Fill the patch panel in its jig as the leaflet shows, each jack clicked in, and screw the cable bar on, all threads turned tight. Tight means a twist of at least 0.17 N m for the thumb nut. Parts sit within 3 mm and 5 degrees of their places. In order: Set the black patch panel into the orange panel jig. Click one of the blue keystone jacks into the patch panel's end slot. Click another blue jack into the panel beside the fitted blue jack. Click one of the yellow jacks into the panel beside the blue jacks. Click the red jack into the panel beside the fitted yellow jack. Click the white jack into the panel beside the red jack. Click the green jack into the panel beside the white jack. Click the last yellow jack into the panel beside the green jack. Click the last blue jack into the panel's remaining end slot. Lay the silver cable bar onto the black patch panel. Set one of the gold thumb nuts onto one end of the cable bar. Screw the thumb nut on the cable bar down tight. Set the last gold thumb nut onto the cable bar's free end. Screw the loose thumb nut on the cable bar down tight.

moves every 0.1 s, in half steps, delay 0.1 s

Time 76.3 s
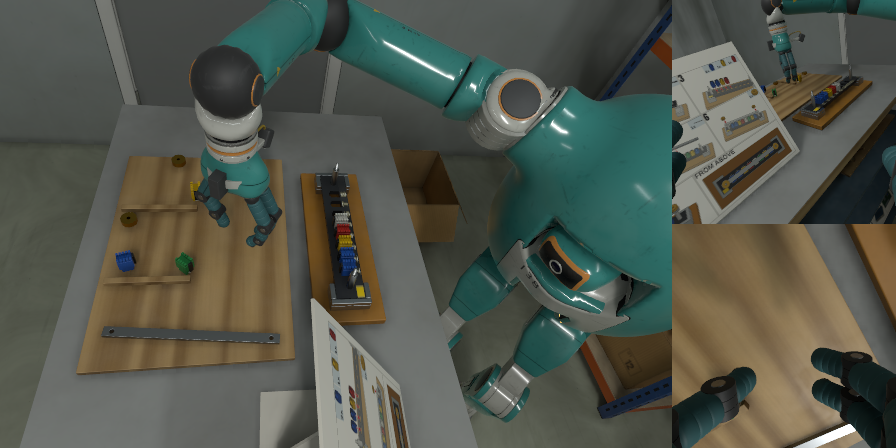C551 R481625341503600497589496455036t500473645i512526647m488526647e506581410 L597594259420521556559528576126t500575645i512426647m488426647e687641241

R423502464503554505500
R448510475502536503500
R471520487502520503500
R488522495
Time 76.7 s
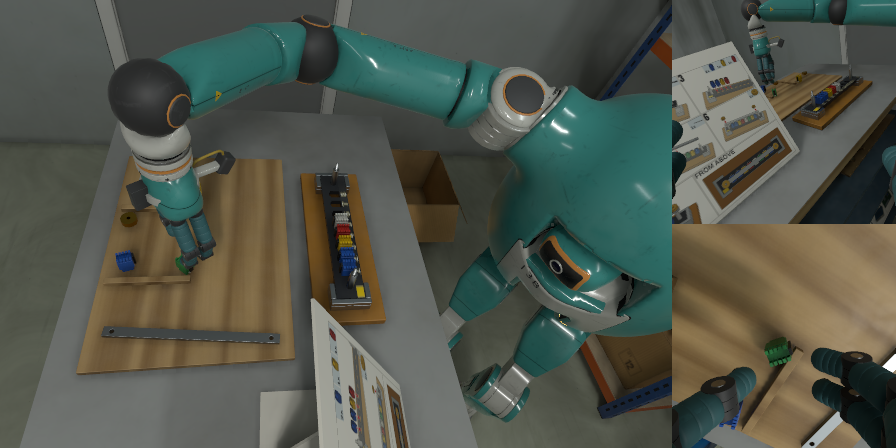C551 R465626333501600500565499424036t500473645i512526647m488526647e502585395 L597594259420521556559528576126t500575645i512426647m488426647e687641242

R497520499
hold
hold
hold
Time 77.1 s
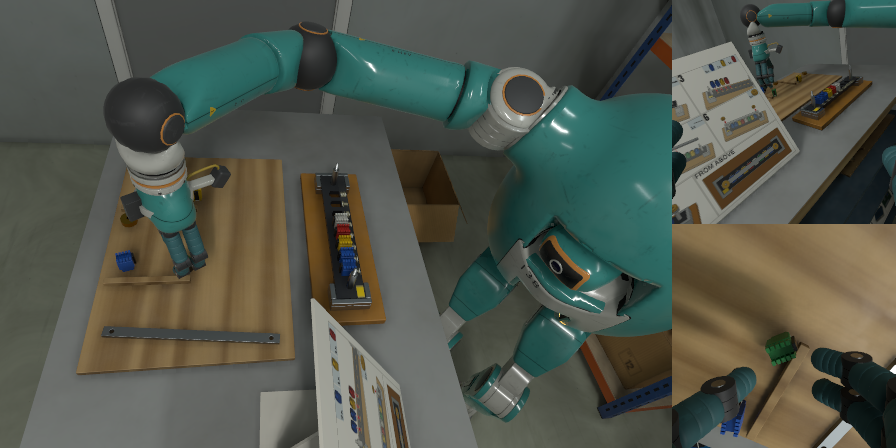C551 R463630333500600500562500421036t500473645i512526647m488526647e502586395 L597594259420520556559528576126t500575645i512426647m488426647e687641242

R501510502
R500520504
R500518504499500498500
R500512500
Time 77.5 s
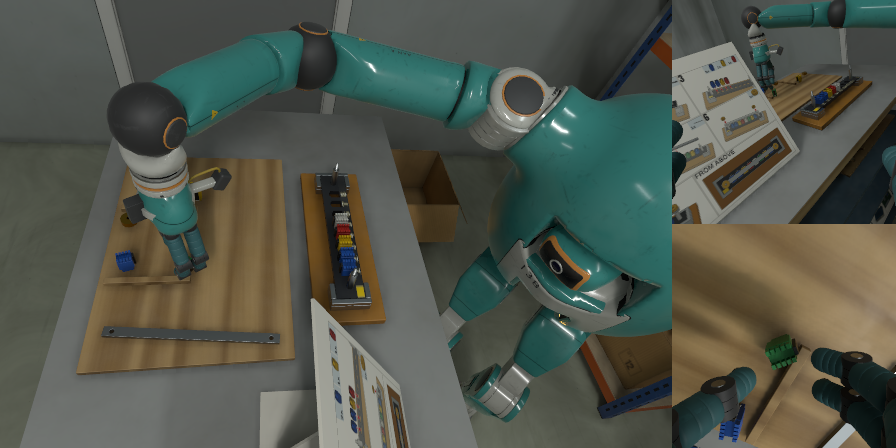C551 R463632333500600500562500422036t500473645i512526647m488526647e502587395 L597594259420520556559528576126t500575645i512426647m488426647e687641242

R502514499
R502522499t500504500i500495500m500495500
R500524500t500512500i500489500m500488500
R500520500t500504499i500496499m500496499
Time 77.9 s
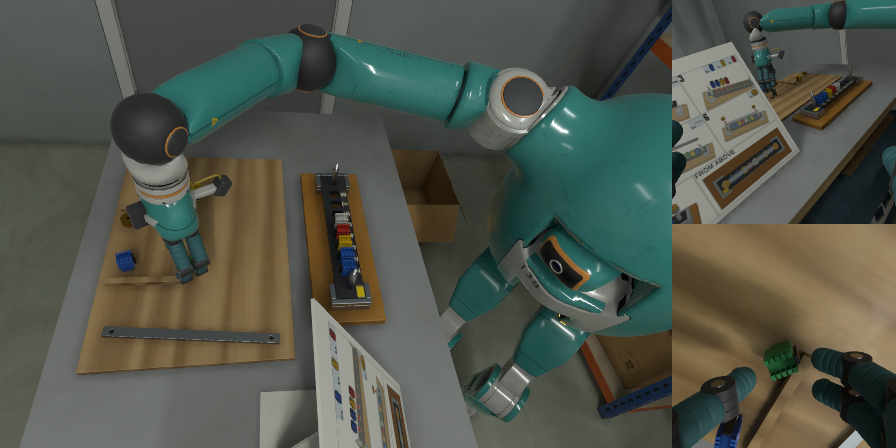C551 R463634333500600500562499422036t500473645i512526647m488526647e502588396 L597594259420520556559528576126t500575645i512426647m488426647e687641242

R500510500t500502500i500497500m500497500
R500504500t500502500i500498500m500498500
Rt500508498i500493498m500493498
Rt500515495i500488496m500488496
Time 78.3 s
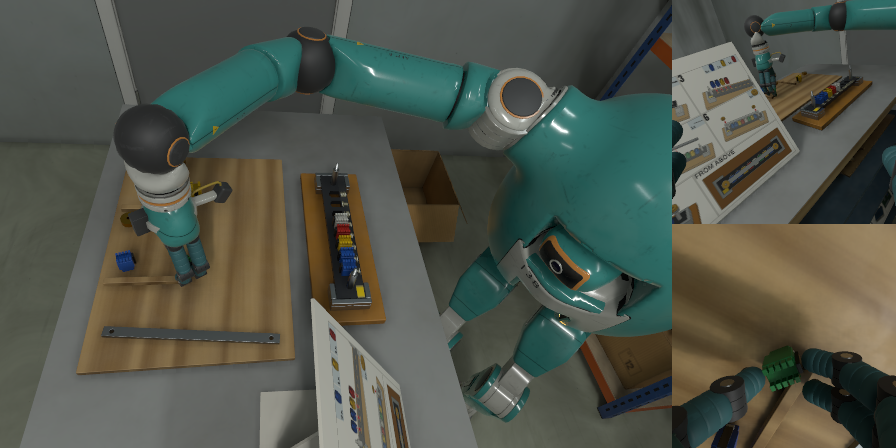C551 R463638333500600500562499421024t500479645i512519647m488520647e502589396 L597594259420520556559528576126t500575645i512426647m488426647e687641242

Rt500501500i500499500m500499500
Rt500505499i500493498m500498500
Rt500510496i500487495m500495498
R500498500t500515493i500484494m500490496
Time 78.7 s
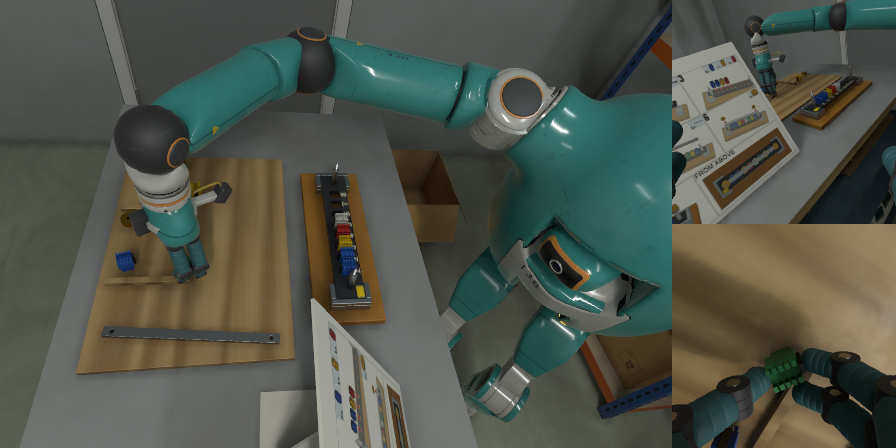C551 R463638333500600500562499422016t500483645i512519647m488513645e502589396 L597594259420520556559528576126t500575645i512426647m488426647e687641242

R500496500
R500486500t500514494i500483494
R500470500500498500500t500513495i500482493
R505448501500488500500i500481493
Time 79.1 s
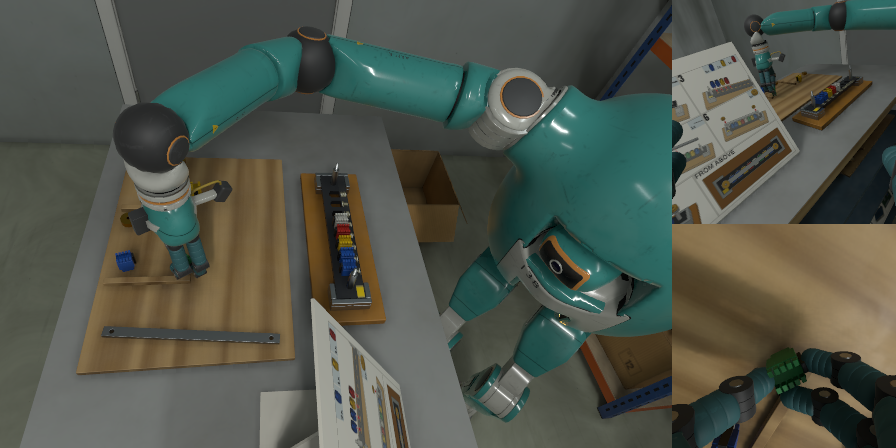C551 R463637333500600500562499422009t500486643i512519647m488504642e502589396 L597594259420520556559528576126t500575645i512426647m488426647e687641242

R512432505500476500500
R525432511502454499500
R534446515501434497500
R541468518501418497500
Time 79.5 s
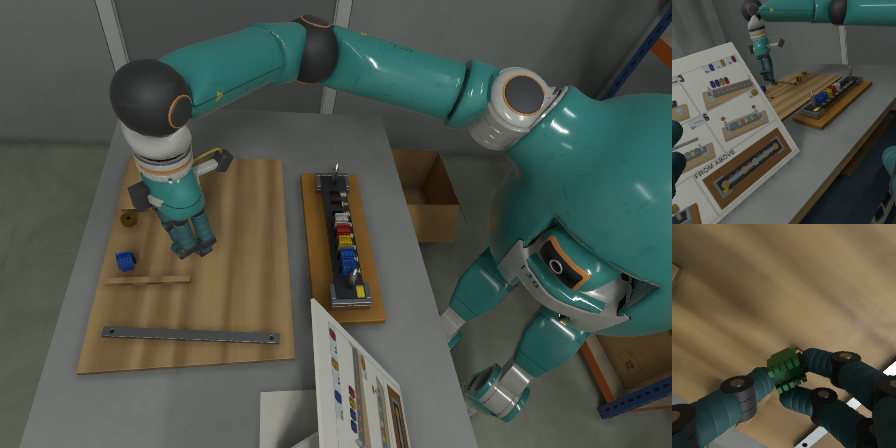C551 R465626334500600499572499431009t500486644i512519647m488504642e503584397 L597594259420520556559528576126t500575645i512426647m488426647e687641242

R544488520501412497500
R547498521502408496500
R547500521502408496500
R546502519502408496500
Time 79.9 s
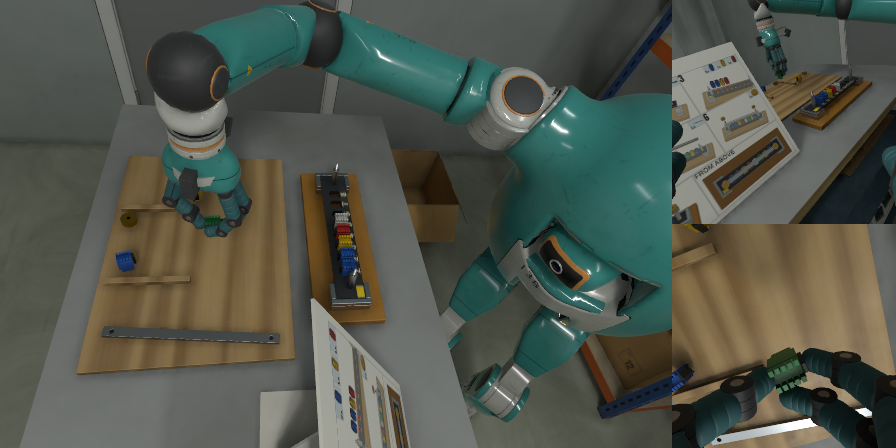C551 R476619339502600501600498494009t500486644i512519647m488504642e504581404 L597594259420520556559528576126t500575645i512426647m488426647e687641242

R546500519502408496500
R546500519502408496500
R546500519503408498500e512482528
R546500519503408498500e513482530
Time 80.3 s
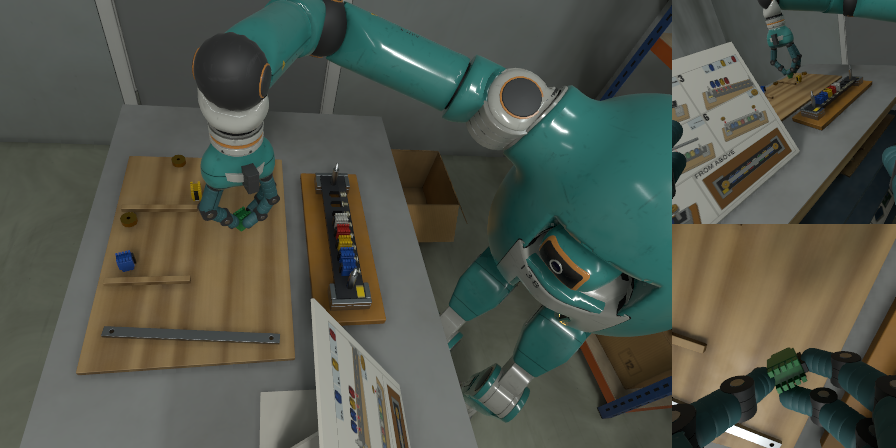C551 R486620343502600503581496559009t500486644i512519647m488504642e506580410 L597594259420520556559528576126t500575645i512426647m488426647e687641242

R547500521503408498500
R547502521503410498500t500512496i500480492m500499500
R546500519502410499500
R546500519502408499500
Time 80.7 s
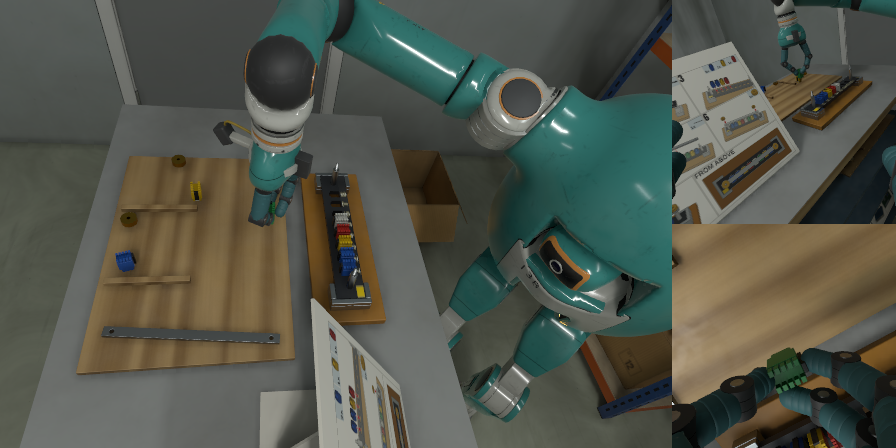C551 R496620348499600506525494597009t500486644i512519647m488504642e509577416 L597594259420520556559528576126t500575645i512426647m488426647e687641242

R547498521503408501500
R547500521503408501500t500513495i500478492m500498500
R547500521503408501500
R547500521503408501500
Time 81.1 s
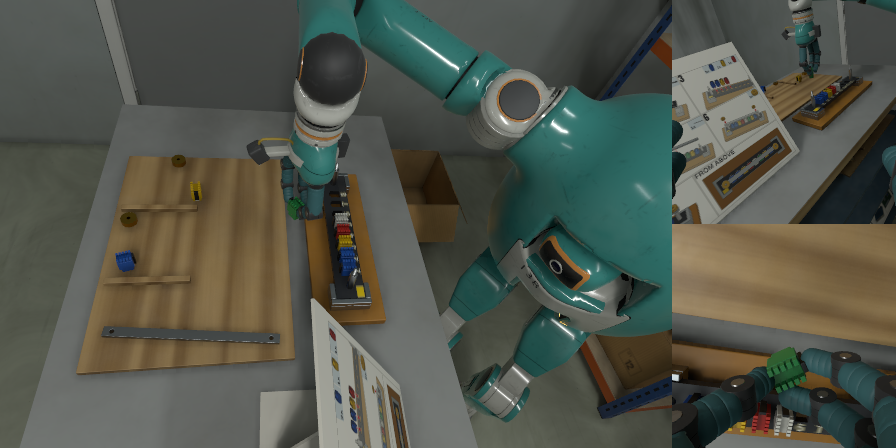C551 R505620351494600505466493594009t500486644i512519647m488504642e513572423 L597594259420520556559528576126t500575645i512426647m488426647e687641242

R547500521501410502500
R543504519500416500500
R537508515500426500500
R526508513500448500500
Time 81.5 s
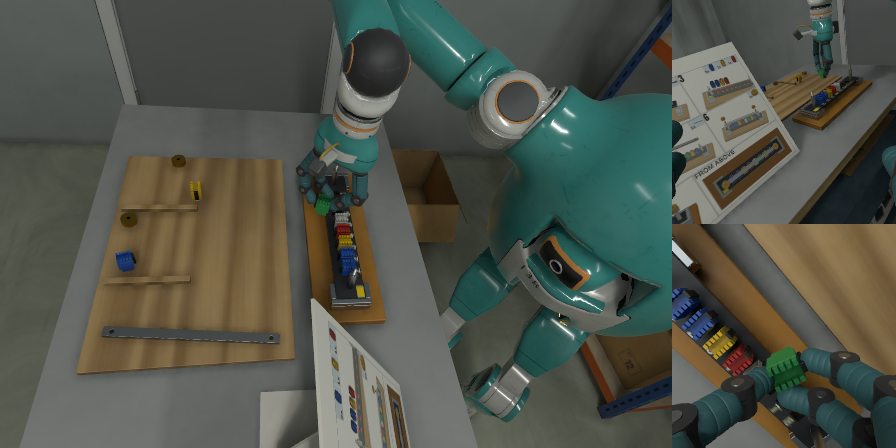C551 R516620356490599501411491545008t500486645i512519647m488503642e520566430 L597594259420520556559528576126t500575645i512426647m488426647e687641242

R514504508500470500500
hold
hold
R500500500
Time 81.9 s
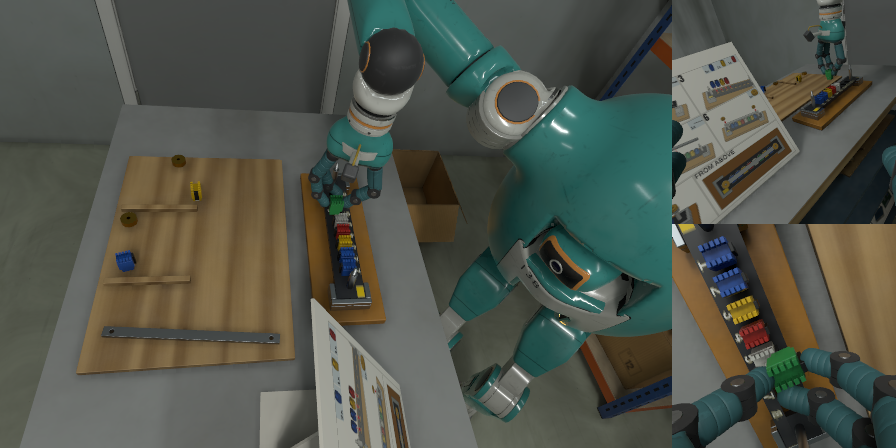C551 R520621358490599498402490520008t500486645i512519647m488503642e524562434 L597594259420520556559528576126t500575645i512426647m488426647e687641242

hold
R500500500500498500500 B500500499
B497502491
B493504481
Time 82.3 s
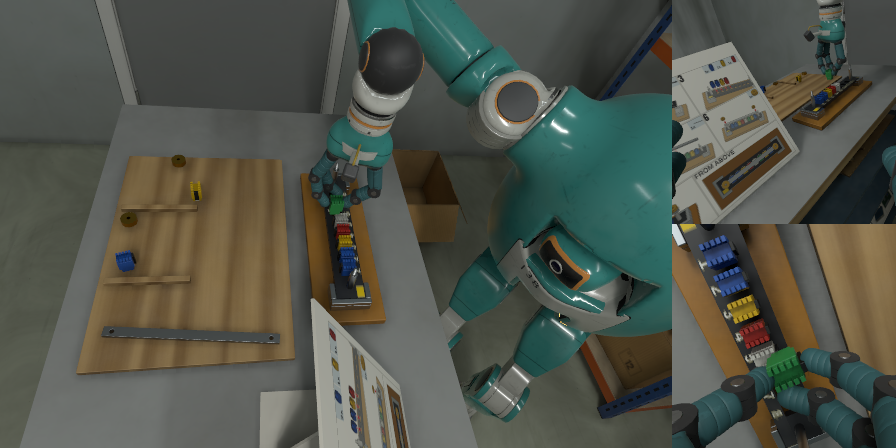C551 R520621358490599498402491519008t500486645i512519647m488503642e524562434 L597594259420520556560528575126t500575645i512426647m488426647e687641242

B492505477
B495504485
hold
hold
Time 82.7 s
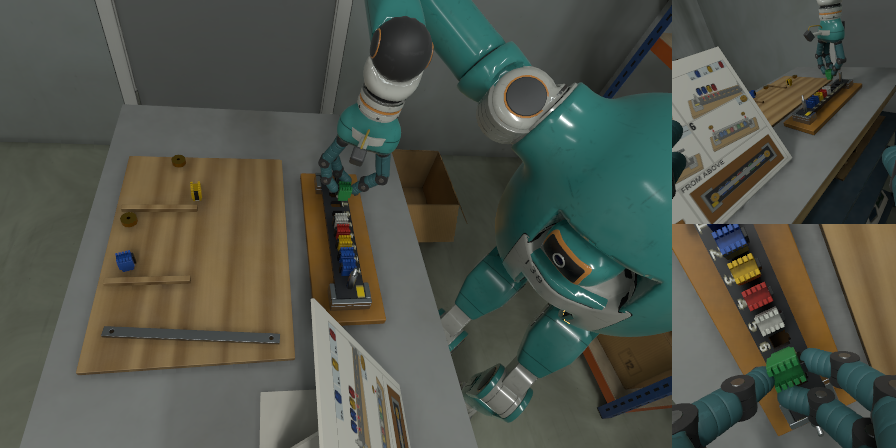C551 R523621365490599499404490524008t500486645i512519647m488503642e532562441 L595594262423520560564528572126t500575645i512426647m488426647e683641240

hold
hold
hold
Ri500478491m500498498
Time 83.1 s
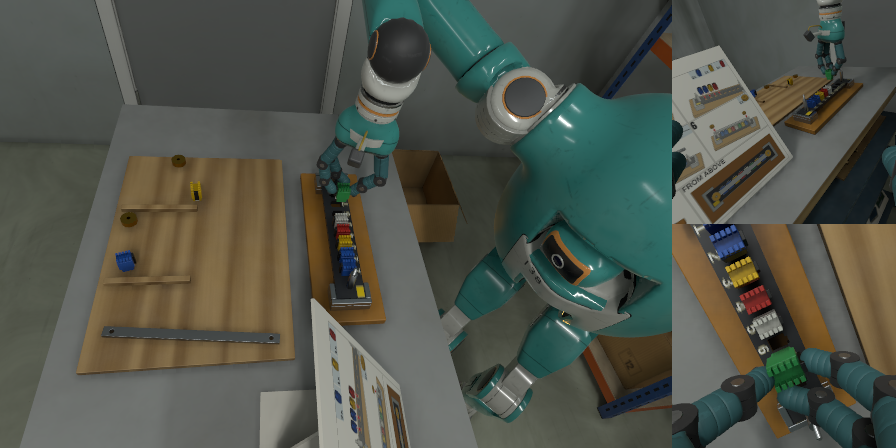C551 R523621365490599499403490524008t500486645i512519647m488503642e531562440 L595594262423520560563528572126t500575645i512426647m488426647e683641240

hold
hold
R500506500m500499500
R500514500
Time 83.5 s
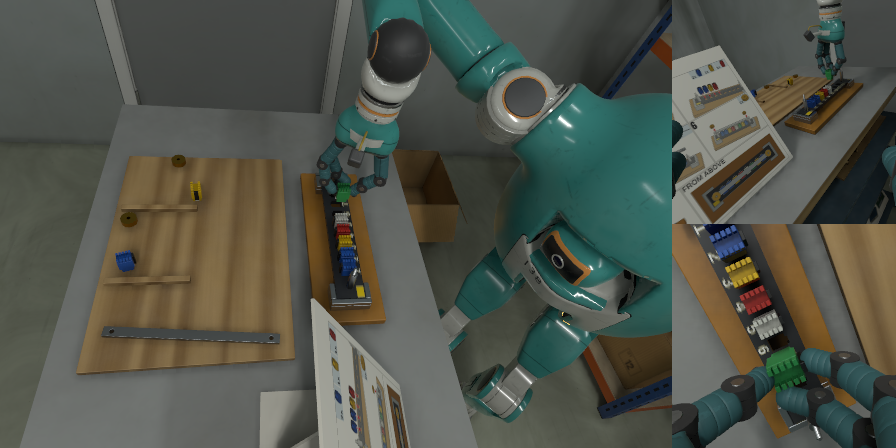C551 R523621365490599499403490524008t500486645i512519647m488502641e531562440 L595594262423520560563528572126t500575645i512426647m488426647e683641240

R500524500
R500530500
R500526500
R500518500
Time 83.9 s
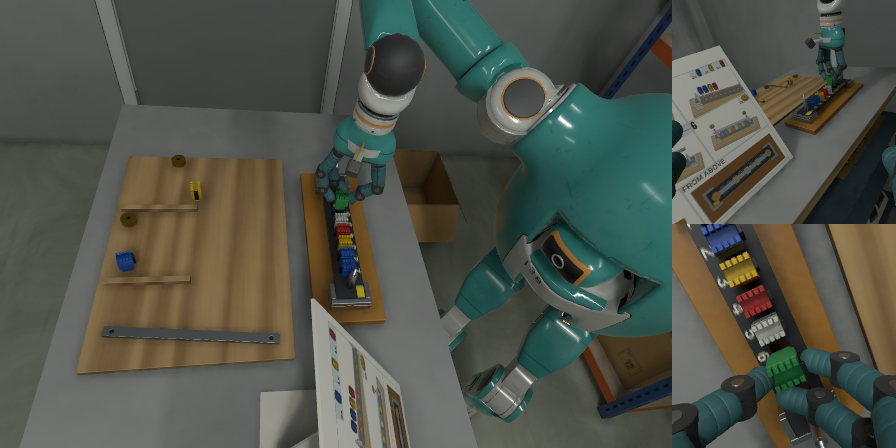C551 R523627365490599499403491524008t500485645i512519647m488502642e531562440 L595594262423520560563528572126t500575645i512426647m488426647e683641240

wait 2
R500500500
hold
R500502500499500498500
R500506500501502495500
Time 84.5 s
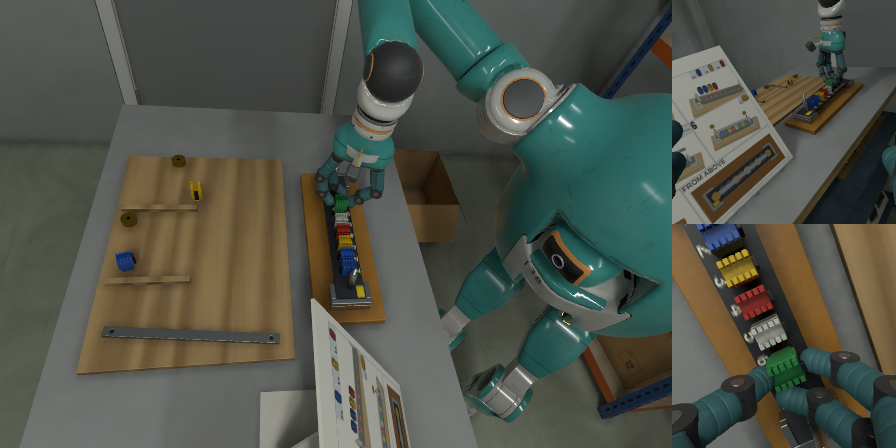C551 R523628365490599499403490524008t500485645i512519647m488502642e531562440 L595594262423520560563528572126t500575645i512426647m488426647e683641240

R500510500502502492500
R499510498500500493500
R499508498
R500506500
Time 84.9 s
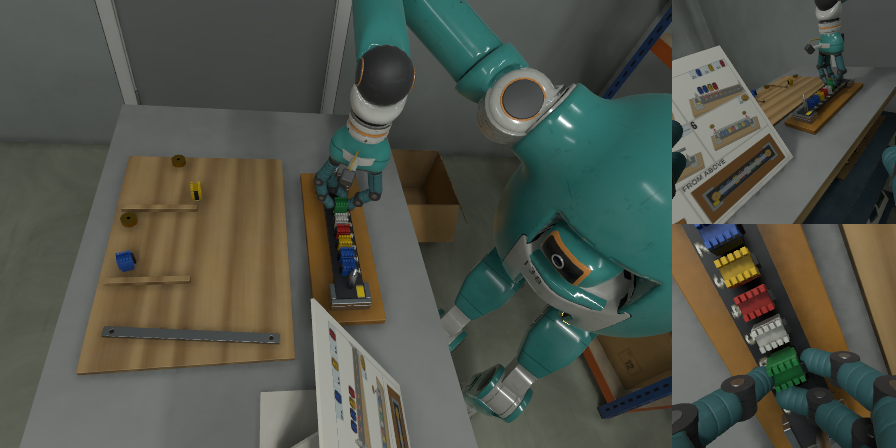C551 R523630365495600499403495525008t500485645i512519647m488502642e530563439 L595594262423520560563528572126t500575645i512426647m488426647e683641240

R501506502
R500508500
R500512500
R500516500
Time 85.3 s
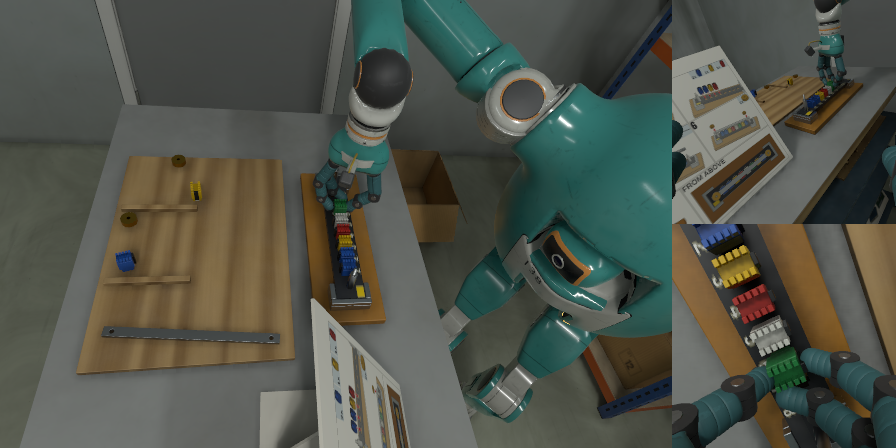C551 R523631365495600499403495525008t500486645i512519647m488502642e530563439 L595594262423520560563528572126t500575645i512426647m488426647e683641240

R500518500
R498522501i500478491m500501501
R498526501
R498526501
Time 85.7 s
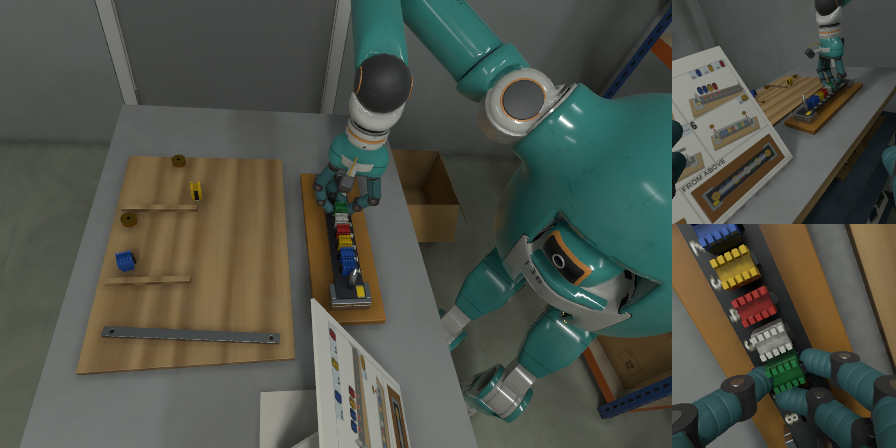C551 R523633364494600499403495525008t500485645i512518646m488501641e529564439 L595594262423520560563528572126t500575645i512426647m488426647e683641240

R498526501t500515493i500482494m500500499
hold
R497524502
hold
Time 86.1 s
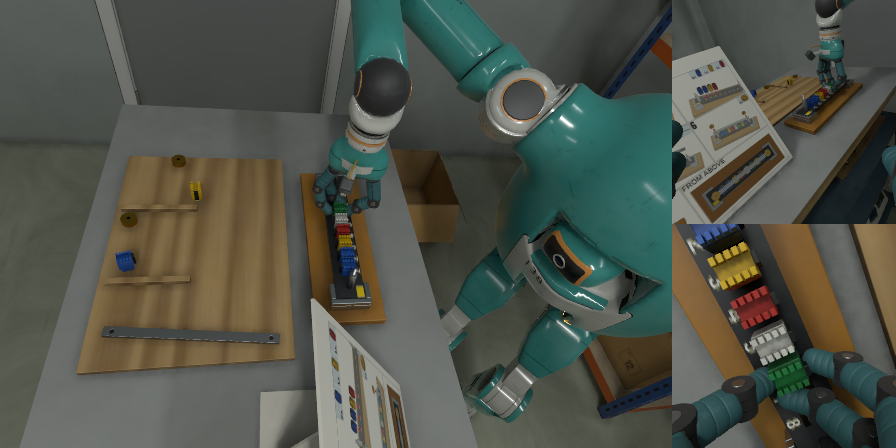C551 R523634364494600498403495525007t500487643i512520646m488503642e529564439 L595594262423520560563528572126t500575645i512426647m488426647e683641240

hold
R497514502
R498504501
R498500501
R500498500
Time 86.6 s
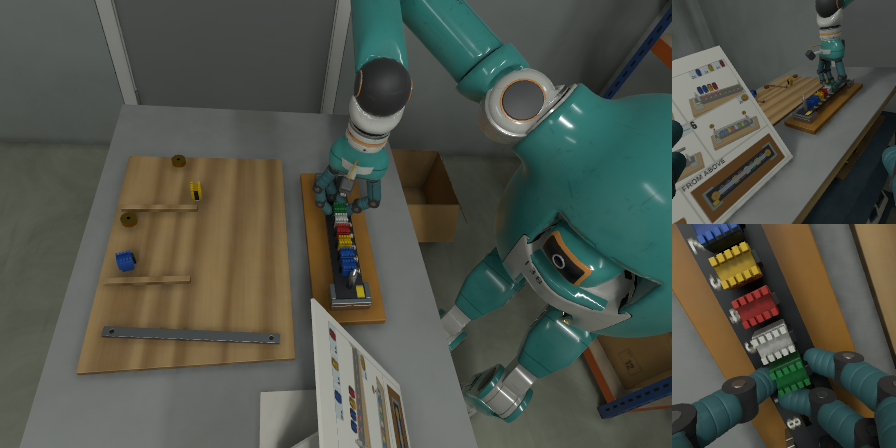C551 R523634364494600498403495525007t500488643i512521647m488503641e529564439 L595594262423520560563528572126t500575645i512426647m488426647e683641240

R500500500
Rt500510496i500485496m500499500
Rt500503499i500495499
Rt500499500i500501500m500501500
Rt500498500i500502500m500502500
Rt500497500i500503500m500504500
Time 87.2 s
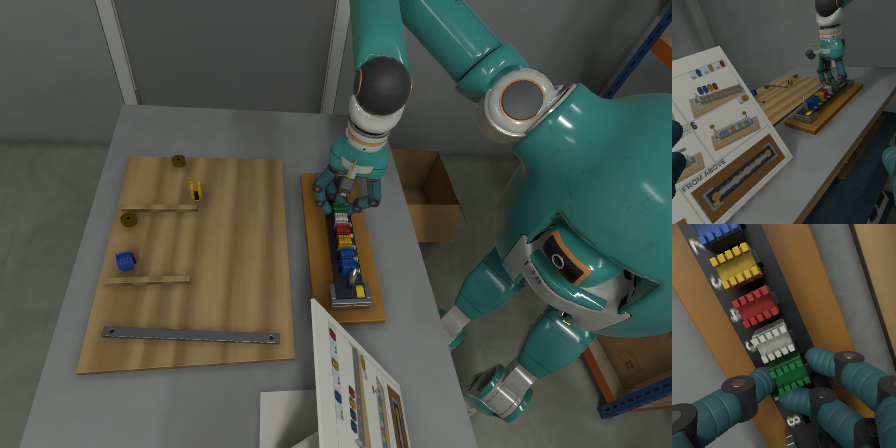C551 R523633364495600499403495525010t500486644i512522648m488504642e529564439 L595594262423520560563528572126t500575645i512426647m488426647e683641240

Rt500496500i500504499m500505500
Rt500493501m500513503
Rt500493501i500500499m500513503
Ri500497500m500512504
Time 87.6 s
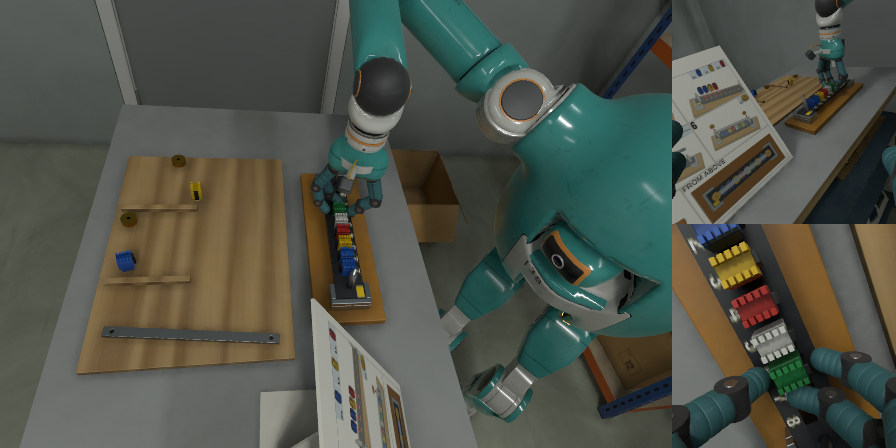C551 R523634364495600499403495525021t500481644i512526647m488512643e529564439 L595594262423520560563528572126t500575645i512426647m488426647e683641240

Rt500497501m500508502
Rt500495501i500501500m500508502
R500490500
R500476500
